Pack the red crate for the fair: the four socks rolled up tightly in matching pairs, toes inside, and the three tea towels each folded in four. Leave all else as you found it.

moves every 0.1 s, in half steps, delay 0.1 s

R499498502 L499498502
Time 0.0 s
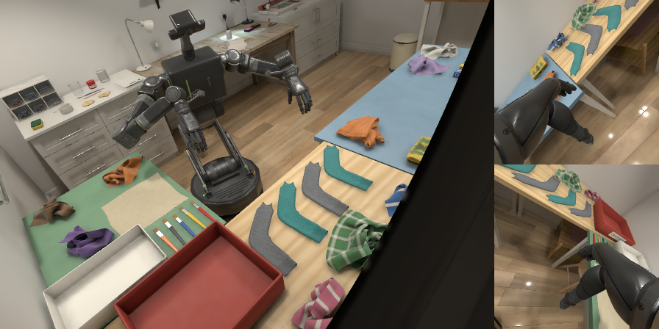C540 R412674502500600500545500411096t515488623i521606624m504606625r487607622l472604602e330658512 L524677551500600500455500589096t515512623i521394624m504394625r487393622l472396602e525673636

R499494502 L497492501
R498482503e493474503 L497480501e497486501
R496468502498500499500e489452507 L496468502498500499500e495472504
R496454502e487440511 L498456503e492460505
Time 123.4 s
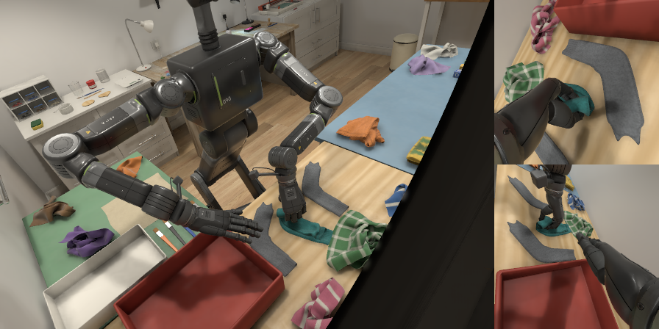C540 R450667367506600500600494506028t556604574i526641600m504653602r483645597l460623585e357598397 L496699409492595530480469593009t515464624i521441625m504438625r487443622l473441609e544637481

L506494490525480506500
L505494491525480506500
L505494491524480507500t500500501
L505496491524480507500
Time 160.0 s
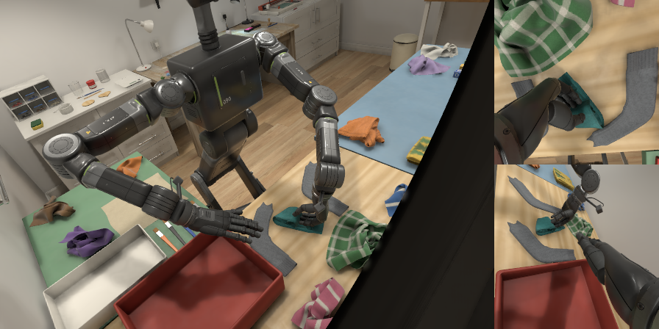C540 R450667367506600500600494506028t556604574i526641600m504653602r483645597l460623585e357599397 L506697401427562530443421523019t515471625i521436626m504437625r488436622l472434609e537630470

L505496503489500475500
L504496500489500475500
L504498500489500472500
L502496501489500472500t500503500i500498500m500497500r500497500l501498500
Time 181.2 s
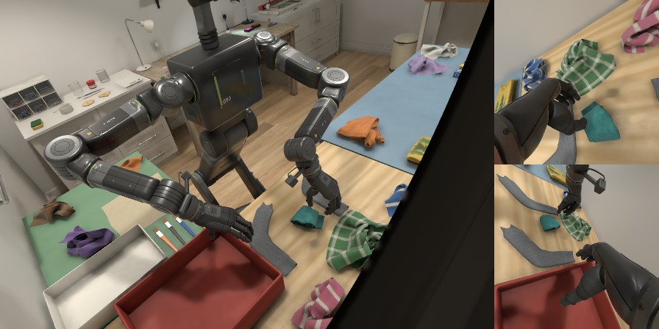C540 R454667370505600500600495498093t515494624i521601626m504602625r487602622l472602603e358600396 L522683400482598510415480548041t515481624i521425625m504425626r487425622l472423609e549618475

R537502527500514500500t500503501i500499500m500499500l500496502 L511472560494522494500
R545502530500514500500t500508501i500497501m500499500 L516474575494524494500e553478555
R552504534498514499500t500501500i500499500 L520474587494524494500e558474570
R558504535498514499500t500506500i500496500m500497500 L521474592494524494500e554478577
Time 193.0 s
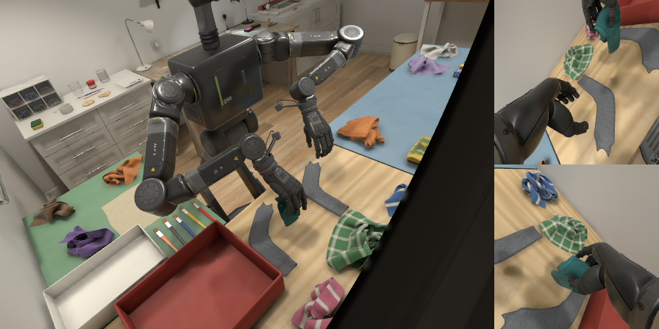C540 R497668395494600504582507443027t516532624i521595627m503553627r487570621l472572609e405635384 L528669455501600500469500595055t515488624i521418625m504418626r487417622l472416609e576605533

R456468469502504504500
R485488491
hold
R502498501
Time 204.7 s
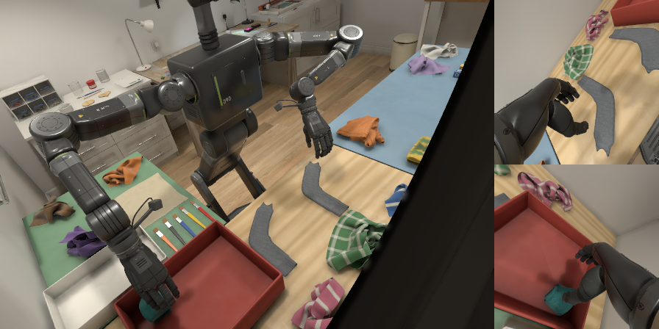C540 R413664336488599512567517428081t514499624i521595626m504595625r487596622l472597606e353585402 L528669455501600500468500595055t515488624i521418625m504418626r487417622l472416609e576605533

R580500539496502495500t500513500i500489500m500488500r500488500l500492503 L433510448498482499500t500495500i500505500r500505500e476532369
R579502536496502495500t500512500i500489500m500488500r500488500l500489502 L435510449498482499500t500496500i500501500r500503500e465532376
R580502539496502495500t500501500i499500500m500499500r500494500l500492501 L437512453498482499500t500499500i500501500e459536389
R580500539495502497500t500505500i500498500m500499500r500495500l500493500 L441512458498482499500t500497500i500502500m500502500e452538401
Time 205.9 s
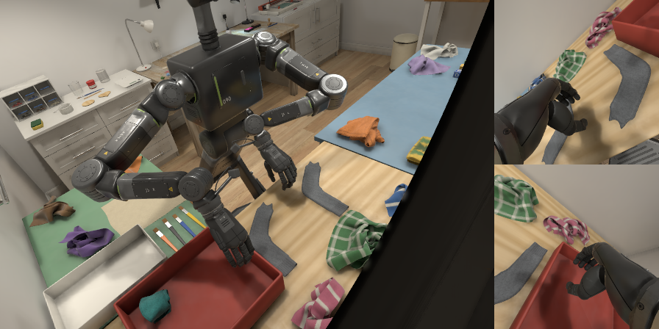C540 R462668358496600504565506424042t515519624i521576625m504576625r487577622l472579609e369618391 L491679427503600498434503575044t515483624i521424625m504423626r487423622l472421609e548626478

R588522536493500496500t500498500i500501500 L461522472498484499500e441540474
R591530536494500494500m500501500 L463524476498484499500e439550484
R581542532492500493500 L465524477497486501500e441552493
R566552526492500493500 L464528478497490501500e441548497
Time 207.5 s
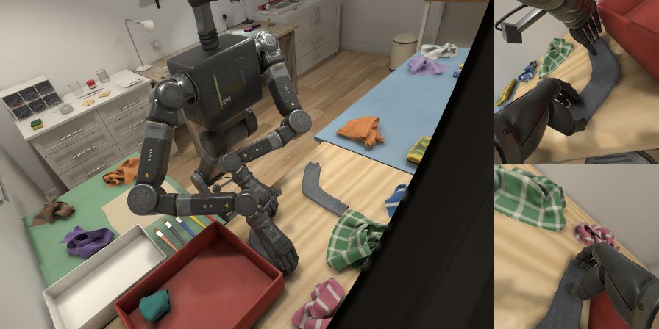C540 R489702367504600494564493424043t515518624i521575625m504575625r487576622l472578609e393648396 L474702415506600496420507560042t514482624i521425625m504425626r487424622l472422609e515654478

R498508499497500498500t501515498i500493499m500496499r500495500l500495500 L503510502t502485498i500508499m500504499r500505500l500505500e489514510
R499508497498500496500t501514498i500493499m500496499r500497500 L504510500498500496500t502485498m500504499r500503500e489512510
R501506498498500496500t501510498i500494499m500496499r500497500l500497500 L506508501496500495500t502489498i500506499m500504499r500504500l501503500e489512510
R502504501495500497500t501506499i500495500m500496500r500496500l500496500 L504506500496500495500t501493499i500505500m500505500r500505500l501504500e489512510
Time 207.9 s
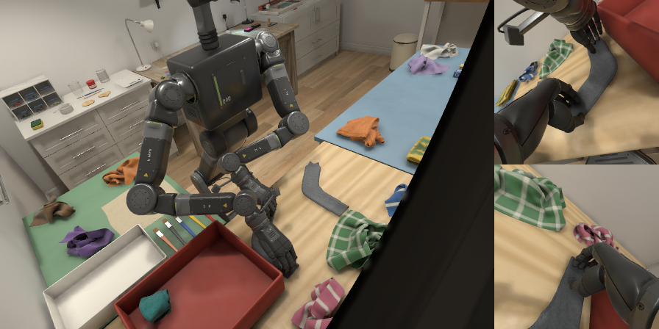C540 R489703367507599492564490424022t516532622i521568624m504571624r487570622l472572609e392648396 L473703415508600494420510560022t515467622i521433624m504429625r487430622l472428609e513657480

R502504501495500497500t500504499m500496500r500496500l500496500 L503506502496500495500i500504499l500505500e488512509
R501502503497500498500t500503500i500497500m500496500r500496500l501496500 L502504504496500495500t500497500i500504500m500504500r500504500l500504500e488510509
R500502500497500498500t500503500i500497499m500496500r500496500l501497500 L502504504499500495500t500498500i500504499m500504499r500504500l500504500e488510509
R500502500495500497500t500503500i500496499m500497500l500497500 L503504502499500495500t500498500l500503500e488512509
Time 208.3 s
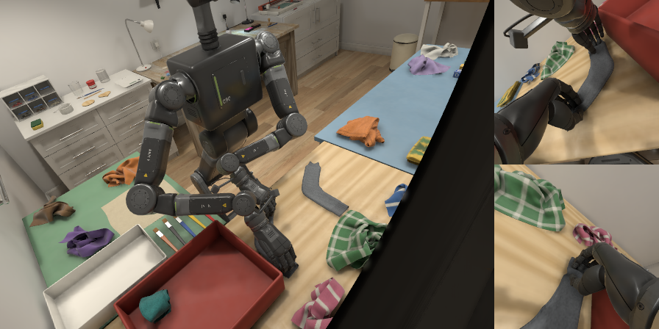C540 R489703367508599489564486424012t516538621i521564624m504566624r487565622l472567609e391649397 L474703415511599491421514560010t516461621i521438624m504434625r487436622l472434609e512659482

R502502501495500497500t500503500m500497500r500497500l500497500 L502504501498500496500t500498500i500503500m500503500r500503500l500503500e488512509
R501502503497500498500i500497500l500497500 L502504501498498496500i500503500m500503500e489510510
R502502501497500498500t500502500i500497500m500497500r500497500l500497500 L502504501498500496500t500499500r500502500l500502500
R500502500497500498500t500502500 L503504502498500496500t500499500i500504499m500503500r500502500l500502500
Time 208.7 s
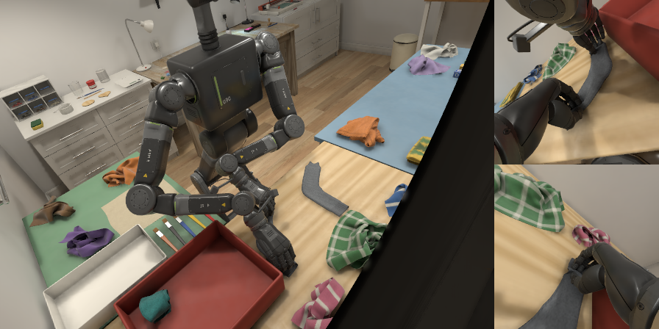C540 R489703367511598486564483425006t516541621i521560624m504563624r487562622l473563609e390650398 L473703415514599490421517559004t516458620i521440624m504437624r487439622l472437609e509661484

Rt500502500i500497500m500497500r500497500l500498500 Lt500499500r500502500l500503500
Rt500503500l500498500 Lt500499500m500502500r500502500
Ri500497500m500498500r500498500l500498500 L502504501500500500500t500498500i500503499m500502499
Rt500503500i500496499m500498500r500498500l500498500 Lr500502500l500501500
Rt500504499m500497500r500497500l500497500 Li499504499m500502500
Ri500495499
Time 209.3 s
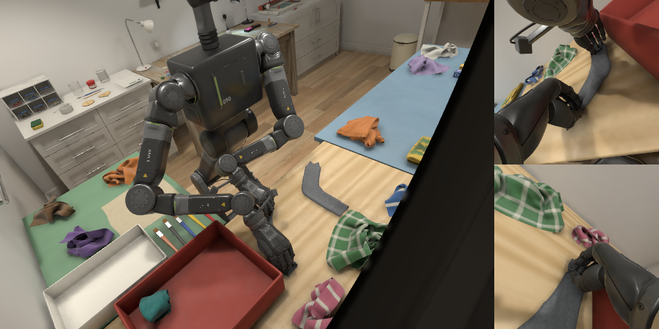C540 R489703367512598485564481425001t516543621i521558624m504560624r487558622l472560609e389650399 L474703415515598488421519559001t516456620i521441624m504440624r487442622l472440609e509662484

Rt500504499r500498500l500498500 Ll500501500
Rt500505498m500498499 Lt500498500m500502500
Ri499495498m500498499r500498500l500498500 Li500505499r500501500
Ri499494498 L503504502l500501500
Rm500498500 L503502502m501503500
R502490501 L503490502t501497499r500501500l500501500
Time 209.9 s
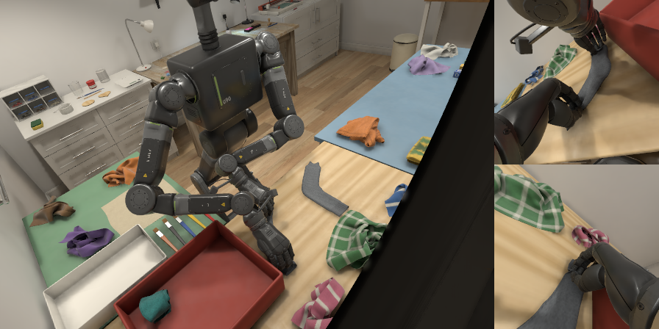C540 R489703367512598485564481425000t516543621i521557625m504557624r487554622l472556609e389650399 L474703415515598488421519559000t516456621i521441624m504440625r487444622l472442609e509662484

R501472503 L503474502i500506498m500503499l500501500e499500502
R504450505t501506498 L507452504t501496499r500502500l500501500e499500502
R508436510 L507436509m500502499e502498501
R511442513 L510442511
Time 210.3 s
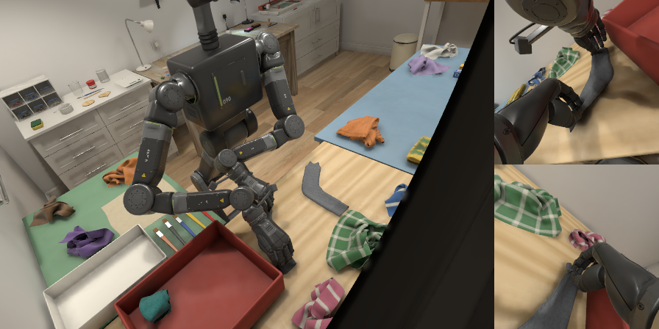C540 R489696368512598485563481425000t516543621i521557625m504556624r487554622l472556609e389648397 L474696415515598489421519559000t516457621i521442624m504442624r487445622l472443609e509662485

R513458517 L513460513t500495498l500501500
R518476520m500499499r500499500 L519478516i500506498
R522486522 L521488520
R526492527500500500500 L525492524e513516524
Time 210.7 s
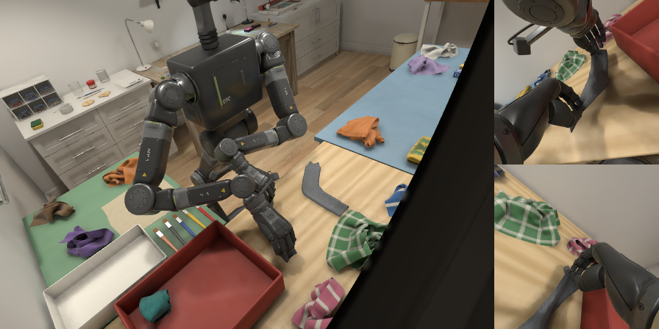C540 R492689371511598485563481425000t516543621i521557625m504555624r487553622l472556609e391647396 L477689418515598489421519559000t516457621i521442624m504442624r487446622l472444609e512661485

R528494531m500499500 L529494529e508524537
R532494536 L535496535e512526547
R537494539 L540496538e516522547
R543496545 L542496542e522520548
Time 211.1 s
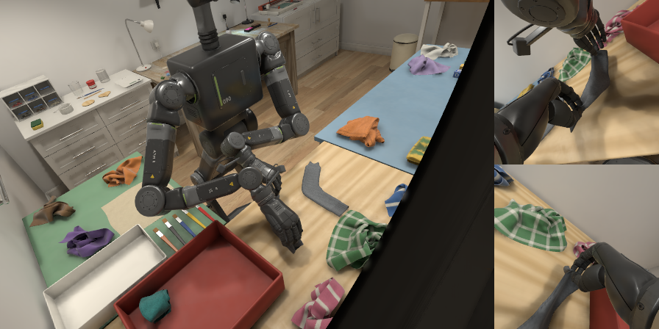C540 R498687378512598485563481425000t516543622i521557625m504555624r487553622l472556609e397651397 L484688424515598489421519559000t516457621i521442624m504442624r487446622l472444609e515665492

R547496547 L548496545e530516551
R550496549 L552496550
R552496553 L556498555
R558496558e568520520 L560498559
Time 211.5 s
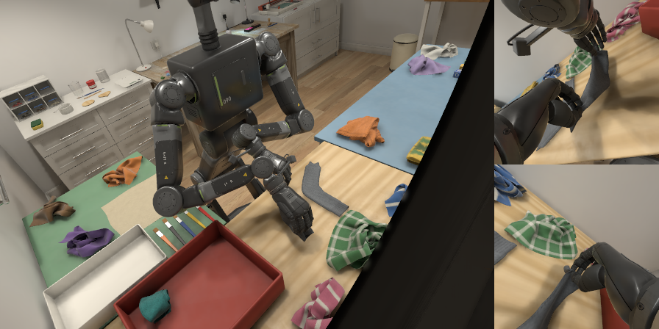C540 R508687388512598485563481425000t516543622i521557625m504555624r487553622l472556609e408656400 L494687434515598489421519559000t516457621i521442624m504442624r487446622l472444609e521669503

R563498561e573516523 L565498563e541504579
R567498564e576516529 L569498565e520512603
R569498567e579514536 L571498568e508512619
R567496566e578510537 L570498570e519498612
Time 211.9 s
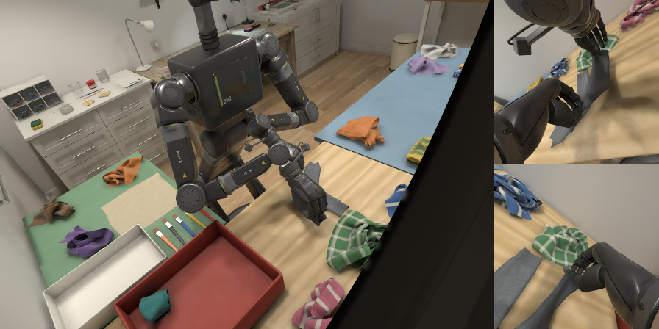C540 R522687401511598485563482425000t516543622i521557625m504555624r487553622l472556609e423660405 L508687447515598489421519559000t516457621i521442624m504442624r487446622l472444609e530670521

R563496561e572506536 L566498565e537480594
R553498551e559504533 L555500552e542474574
R541498536e543502526 L542500539
R521500520e524500514 L523498521
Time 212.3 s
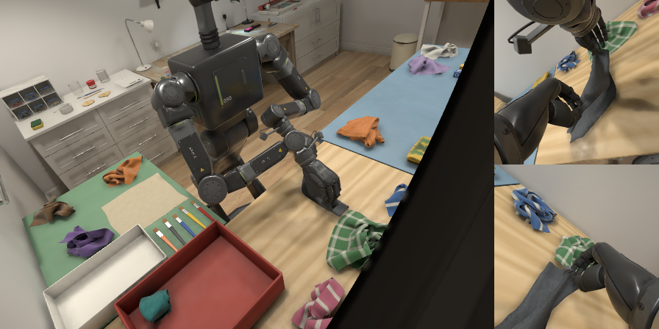C540 R535686413511598485564481425000t516543622i521557625m504555624r487553622l472556609e439661413 L521687460515598489421519559000t516457621i521442624m504442624r487446622l472444609e536667541

R506500506501500498500
R498498499
L497500498
hold
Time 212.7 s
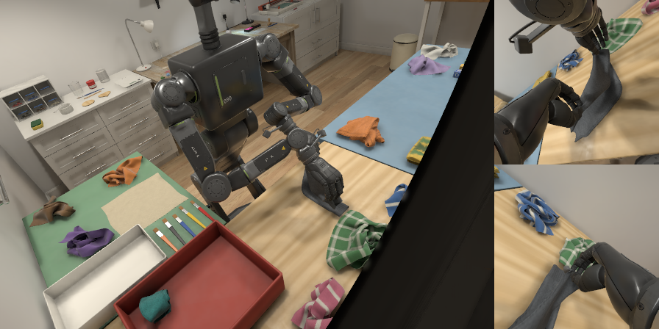C540 R536687415512598485563481425000t516543622i521557625m504555624r487553622l472556609e442661415 L523687462515598489421519559000t516457621i521442624m504442624r487446622l472444609e538665545

hold
hold
R498500499 L499498497
hold
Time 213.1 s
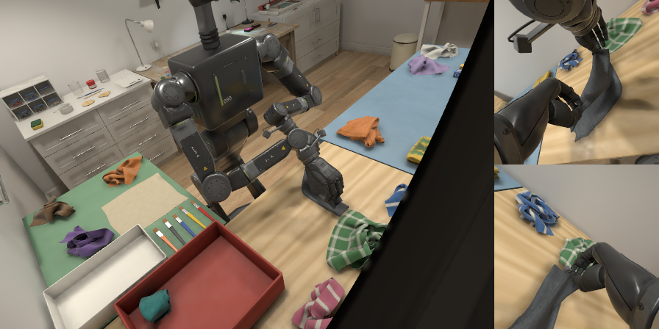C540 R537686415512598485563481425000t516543622i521557625m504555624r487553622l472556609e442661415 L523687462515598489421519559000t516457621i521442624m504442624r487446622l472444609e538665546

hold
R498500499 L498500499
hold
R497500498 L497500498
R491502492 L491502492
R486506489 L486504489
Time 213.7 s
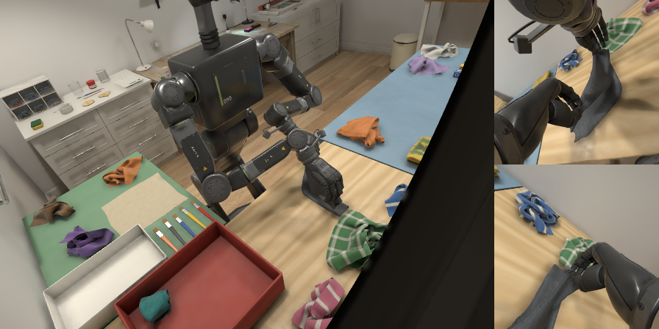C540 R536687415512598485563481425000t516543622i521557625m504555624r487553622l472556609e441661415 L523687461515598489421519559000t516457621i521442624m504442624r487446622l472444609e538665545

R482510487 L483508485
R484512488 L487512487
R492514493 L492516493
R502516501 L501518503
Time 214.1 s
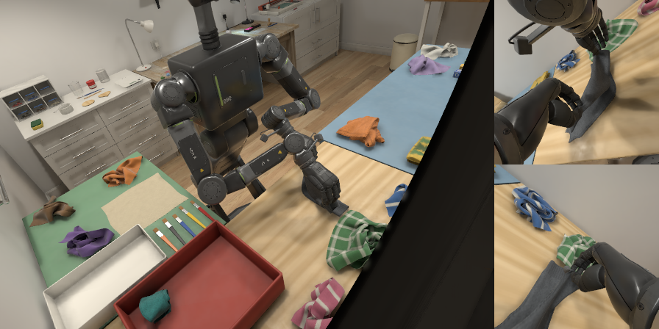C540 R533689412512598485563481425000t516543622i521557625m504555624r487553622l472556609e438662413 L520689459515598489421519559000t516457621i521442624m504442624r487446622l472444609e536667542

R509520508 L510520511
R516522512 L515520514
R520522514 L517520515
R519520511 L517520515
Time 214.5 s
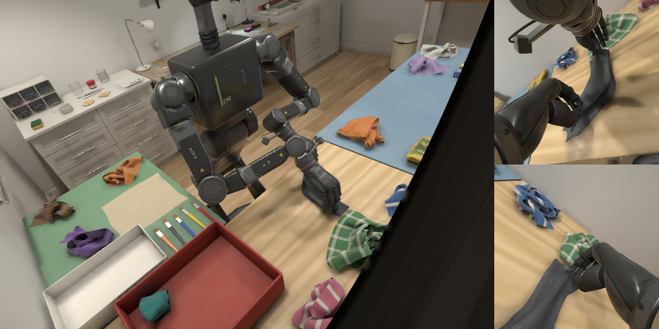C540 R535693414512598485563481425000t516543622i521557625m504555624r487553622l472556609e438663415 L522693460515598489421519559000t516457621i521442624m504442624r487446622l472444609e536666546

R517518510 L514520515
R515518509 L514518515
R514516508 L513516513
R512512507 L510514511e512486514
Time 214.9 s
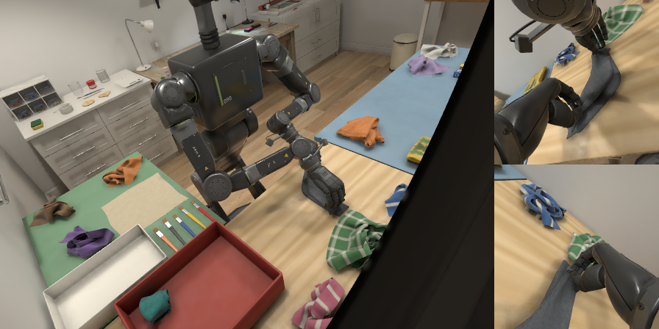C540 R539698416512598485563481425000t516543622i521557625m504555624r487553622l472556609e442664419 L525698464515598489421519559000t516457621i521442624m504442624r487446622l472444609e538664552

R510508503 L507510509e510490511
R506506501 L506506506
hold
hold
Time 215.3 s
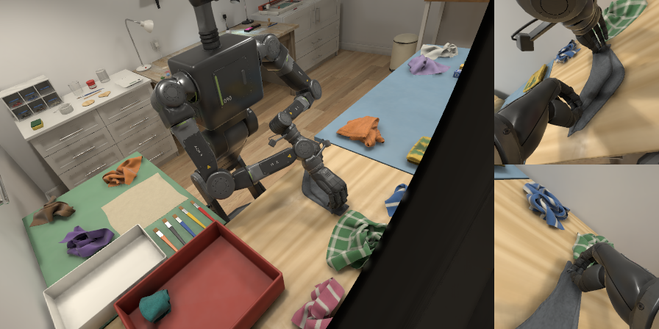C540 R541700417512598485563481425000t516543622i521557625m504555624r487553622l472556609e443664420 L527700466515598489421519559000t516457621i521442624m504442624r487446622l472444609e540662555

hold
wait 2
L497498498
hold
hold
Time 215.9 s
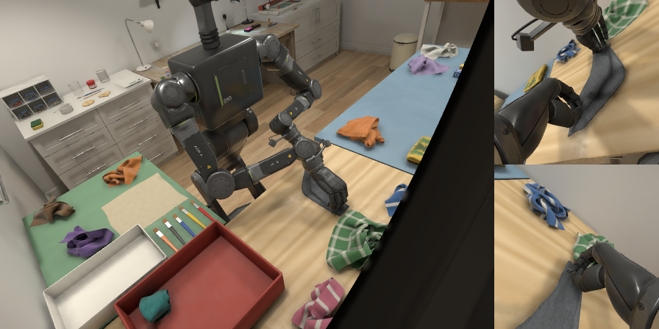C540 R541700417512598485563481425000t516543622i521557625m504555624r487553622l472556609e443664420 L527700466515598489421519559000t516457621i521442624m504442624r487446622l472444609e540662555

hold
Rr500501500 Lt500496499i499505499
R499498497t500499500i500498499m500503500r500504500l500503500 Lt500501501i499502500m500499500r500497500l500497500
Rt499491502i500503500m500507501r500509500l500506500 L498496499t499509502i500497500m500496500r500492500l500493500
Rt499488503i500506501m500508502l500508500 Lt499512503i500495501m500494501r500492499l501493500
Rt499488503i500507501m500506501r500507500l500507500 Lt499511502i500494501r500493500l500493500
Rt500493501i500504500l500505500 Ll500496500
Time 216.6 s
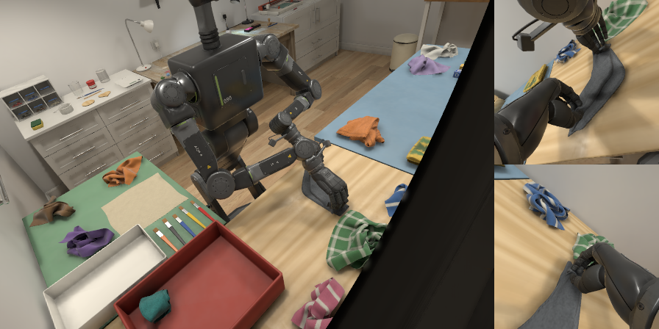C540 R541700417512598485563481425009t515536623i521560625m504561625r487560622l472561609e443664420 L527700466515598489421519559009t515464623i521440625m504439625r487440622l472438609e540662555

Rt500498500i500501500 Li500499500
hold
Rt500497500i500503500m500503500r500503500l500503500 Lt500503500i500497500m500497500r500497500l500497500
hold
R499498497r500503500
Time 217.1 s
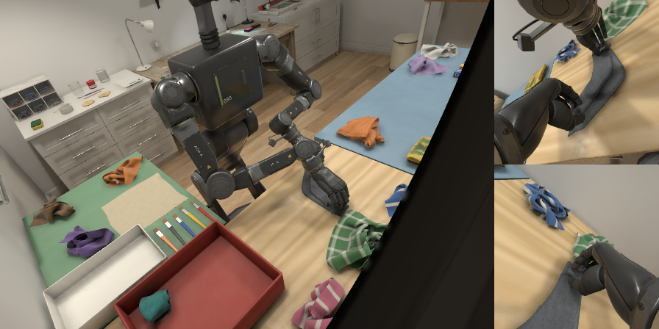C540 R541700417512598485563481425019t515530624i521564625m504564625r487564622l472566609e443664420 L527700466515598489421519559019t515470624i521436626m504436625r487436622l472434609e540662555

hold
Rt500497500i500503500m500503500r500504500l500504500 Lt500504500i500497500m500497500r500497500l500496500
R500498500 Lr500497500
L500498500
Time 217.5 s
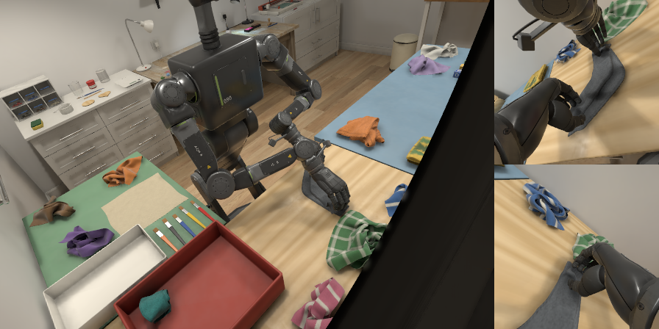C540 R541700417512598485563481425025t515527624i521567625m504567625r487567622l472569609e444664420 L527700466515598489421519559025t515473624i521433626m504433625r487433622l472431609e540662554

hold
R499498497t500496500i500503500m500503500r500503500l501503500 Lt500503500i500497500m500497500r500496500l500497500
L498498499
Ri500503500m500503500 Lm500497500
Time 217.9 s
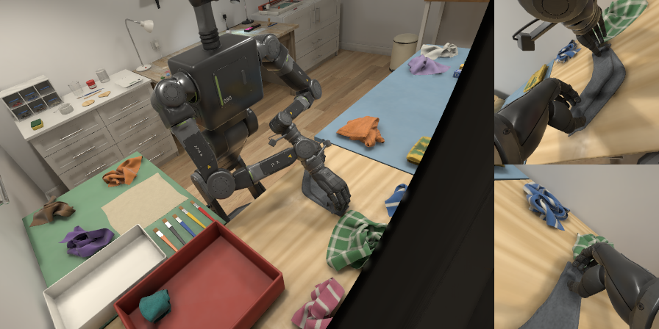C540 R542700417512598485563481425030t515524624i521569625m504570625r487571622l472572609e444664420 L527700466515598489421519559031t515476624i521431626m504430625r487430622l472428609e540662555

hold
Rt501497500i500504500m500504500r500503500l500503500 Lt501503500i500497500m500497500r500497500l500497500
R499498497 L498496499t501504500i500496500m500497500
hold
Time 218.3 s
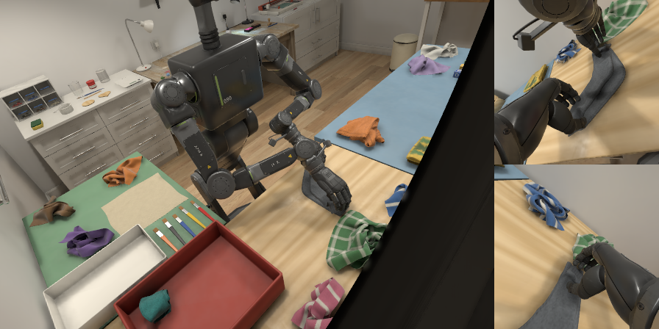C540 R542700417512598485563481425038t515520624i521574625m504574625r487574622l473576610e444664420 L527700466515598489421519559037t515479624i521427626m504427625r487426622l472424609e540662555

hold
Rt500496500i500503500m500503500r500503500l500504500 Lt500503500i500497500m500497500r500497500l500497500
Lt500503500m500497500l500496500
R501496498
hold
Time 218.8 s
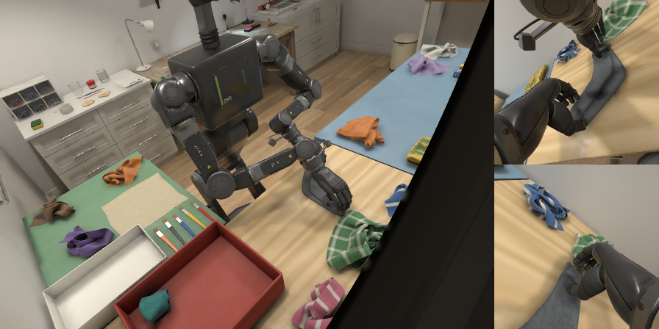C540 R542700417512598485563481425046t515517624i521577625m504578625r487577622l473580610e444664420 L527700466515598489421519559045t515483624i521423626m504423625r487422622l472420609e540662555

R498492499e502494492 L499492497
R497480498 L500480500
R497468498 L500468500
R497464498 L500464500
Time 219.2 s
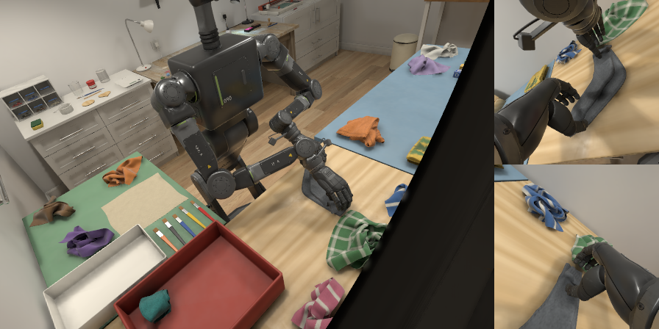C540 R542698417512598485563481425048t515516624i521578625m504578625r487578622l473581610e444663419 L527698466515598489421519559047t515484624i521422626m504422625r487422622l472419609e540662554

R497464498 L500462500
R498464496 L502462501
R498470496 L500470500
R498482499 L500484500
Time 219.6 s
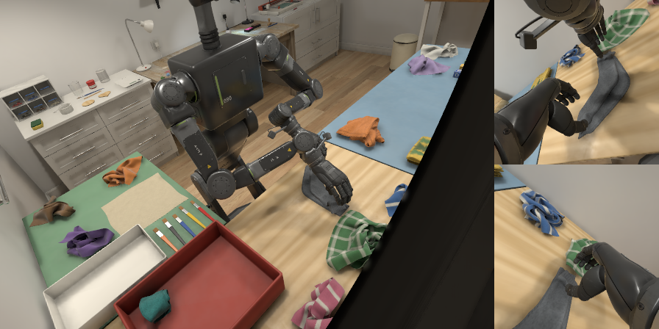C540 R541690416512598485563481425048t515516624i521578625m504578625r487578622l473581610e445661417 L528690466515598489421519559047t515484624i521422626m504422625r487422622l472419609e541661553

hold
L498498499
L498498499
R495498497500498500500t500496500i500504500m500504500r500505500l500504500 L498498499500502500500t500495500i500505500m500505500r500505500l501505500
R488492493500494500500t500494500i500506500m500506500r500507500l500506500 L499494502500508500500i500503500m500501500
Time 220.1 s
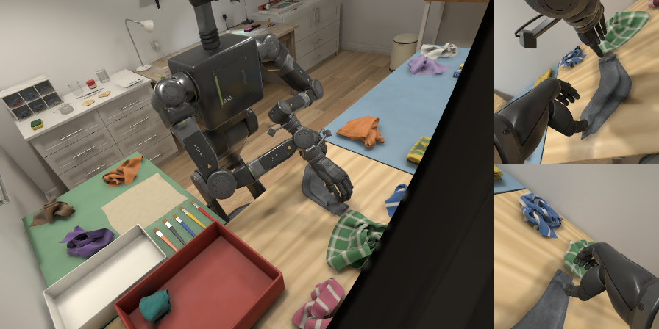C540 R541688416512598485563481425048t515516624i521578625m504578625r487578622l473581610e446661417 L528688466515598489421519559047t515484624i521422626m504422625r487422622l472419609e541661553

R478488489501490503500 L499492506502516501500t500498500m500501500r500501500l500501500e526476515
R468482483502484504500 L499490509503524502500t500498500i500502500m500501500r500501500l500502500
R460480481502480504500 L501490510503528502500t500494499i500505499m500503499l500501500
R455478478502478504500e451486454 L501492510503532502500t500501500i500502500m500501500
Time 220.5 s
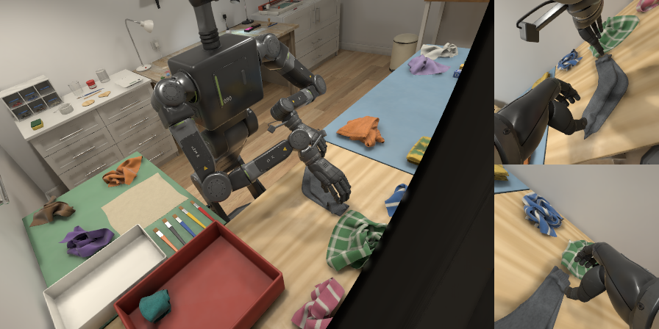C540 R537686414511598487569483430059t515510624i521584625m504584625r487585622l473587610e441661413 L528687468513598488428518567041t515481624i521425626m504424625r487425622l472422609e546657556

R452478478504476505500e446482454 L501494510503534502500t500501500m500501500
R451478477504476505500e442480456 L502494508503534502500i500498500
R448482478504476505500e440480459 L503496507503534502500m500501500
R447484480504476505500e438478460 L502496508502536504500
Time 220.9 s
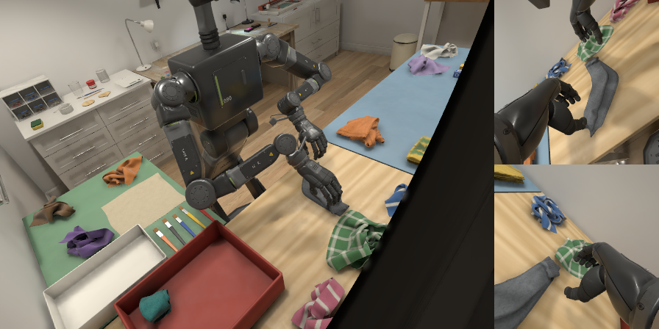C540 R528682410510599491581486442059t515510624i521584625m504584625r487585622l473587610e430657404 L528686470509599488446515583038t515480624i521427626m504426625r487426622l473424609e553646563

R445484479504476505500 L502496508504536505500
R445486479502476504500 L503496507505534503500
R445490479502476504500 L502498504503534502500
R442492479502474504500 L503500502502534501500
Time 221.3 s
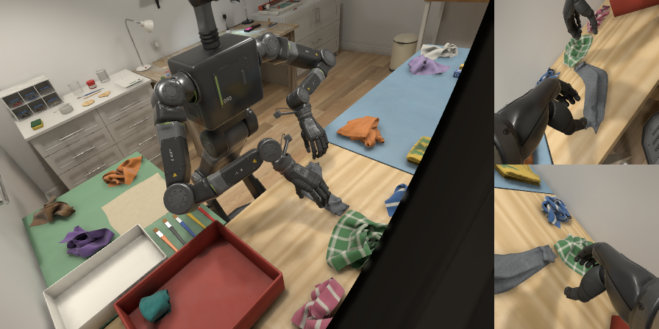C540 R516678406509599494590490458059t515510624i521584625m504584625r487585622l473587610e416652396 L529686471504599490469511595038t515480624i521427625m504427625r487426622l473424609e558634568

R439492477502472504500 L503504502500534500500
R435492477502470504500 L503512502499536502500
R432494478501470503500 L502516501499536502500
R432494478502470501500 L504522500500534500500
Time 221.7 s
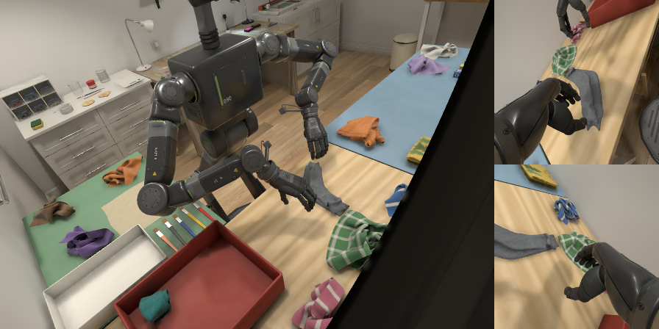C540 R503677401507600497597493477059t515510624i521584625m504584625r487585622l473587610e401644391 L529687472501599490495510599038t515480624i521427625m504427625r487426622l473424609e561626571

R435494480502472501500 L503526499500534500500
R440496483501472503500 L503528499500534500500
R447500487502472504500 L503532499500530500500
R455500489501476503500 L503540499500520500500
